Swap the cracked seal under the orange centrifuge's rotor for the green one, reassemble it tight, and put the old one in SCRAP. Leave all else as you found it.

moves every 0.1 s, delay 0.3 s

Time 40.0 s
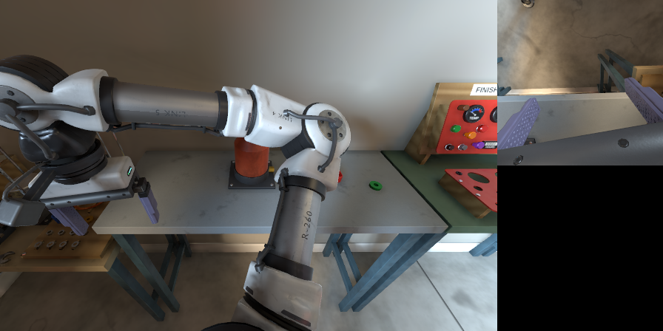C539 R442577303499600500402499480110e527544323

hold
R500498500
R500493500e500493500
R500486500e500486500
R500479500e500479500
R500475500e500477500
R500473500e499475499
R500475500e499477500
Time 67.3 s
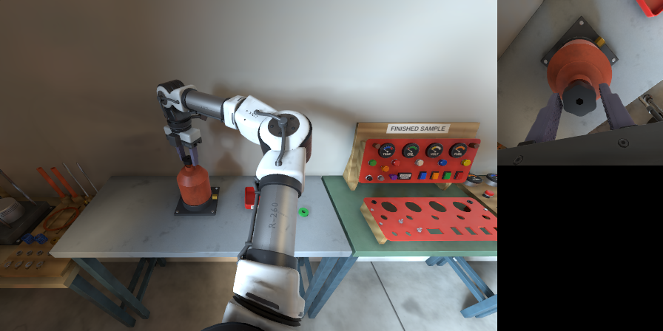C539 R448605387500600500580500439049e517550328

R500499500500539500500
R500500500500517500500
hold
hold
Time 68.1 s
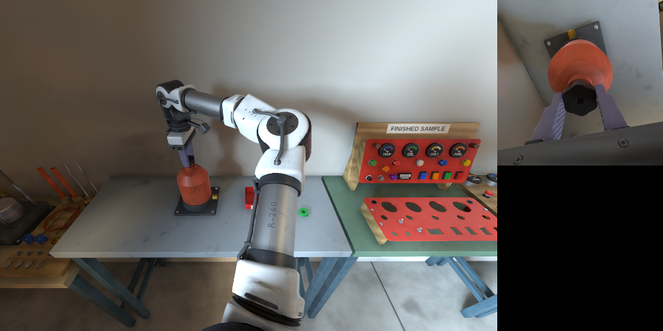C539 R448606387500600500492500400039e517549328

R500500500499451500500
R500500500499437500500
R500500500499437500500
R500500500499437500500
R500500500499437500500
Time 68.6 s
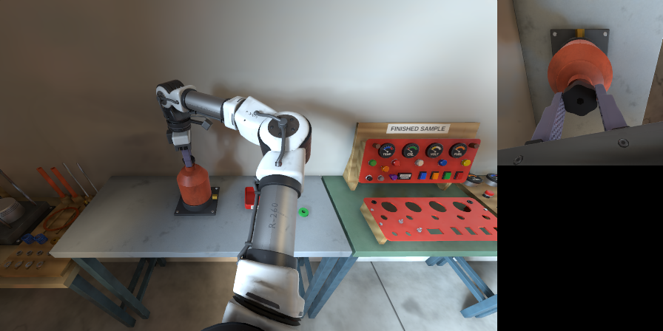C539 R448606387500600500533500406039e517550329

R500500500499437500500
R500500500498437500500
R500500500499436499500
R500500500499436499500
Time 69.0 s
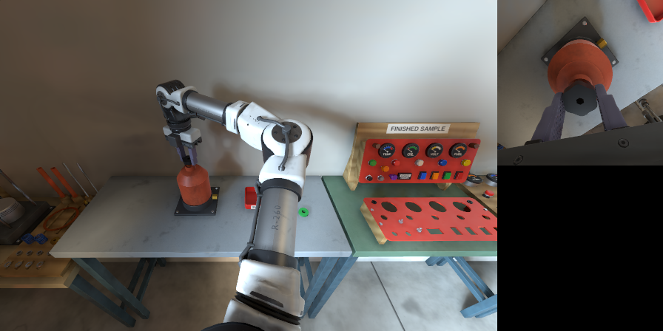C539 R448605387500600501593501464039e518554330

R500500500499437500500
R500500500499437500500
R500500500500437500500
R500500500500436500500
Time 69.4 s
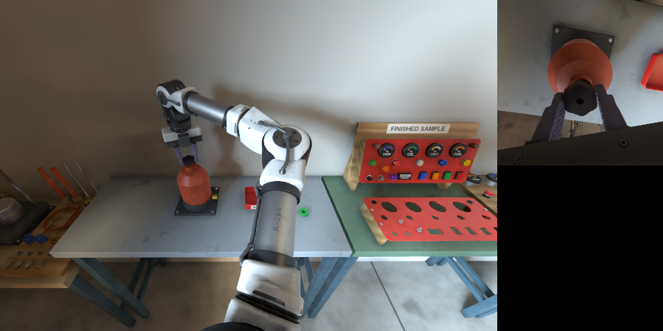C539 R448605387500600500587500549039e518558331

R500500500499436500500
R500500500499437500500
R500500500499437500500
R500500500499437500500
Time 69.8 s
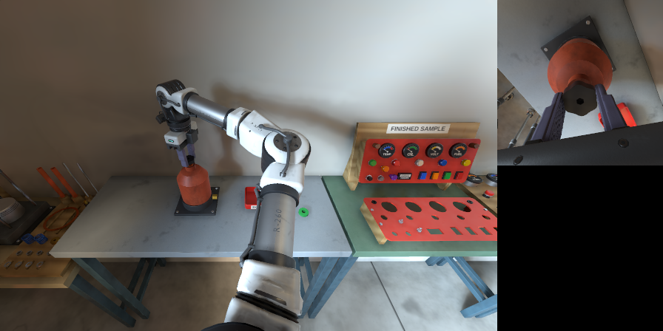C539 R448605387500600500519500598039e518561332

R500500500499436500500
R500500500498436500500
R500500500498437499500
R500500500499437499500
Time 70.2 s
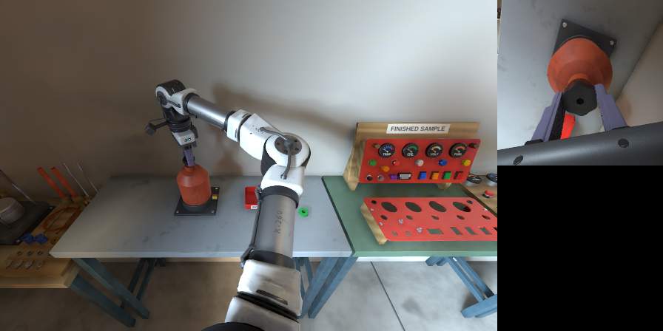C539 R448605387500600501437499578039e518563332

R500500500499437499500
R500500500499440499510
R500500500499461499500
R500500500500483499500
